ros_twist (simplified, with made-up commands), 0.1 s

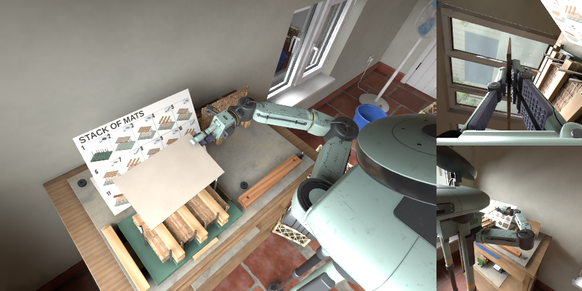R 604 134 263, -7 100 0, 24 2 -97, 5. Base. Camera 188 490 891, 44 -49 -76, -65 -75 11

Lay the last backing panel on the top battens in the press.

twist: {linear: {x: -0.129, y: -0.031, z: -0.134}, angular: {x: -0.25, y: 0.73, z: -0.21}}
gripper: {position: 0.000}
cmd_vel: {linear: {x: 0.000, y: 0.000}, angular: {z: 0.00}}
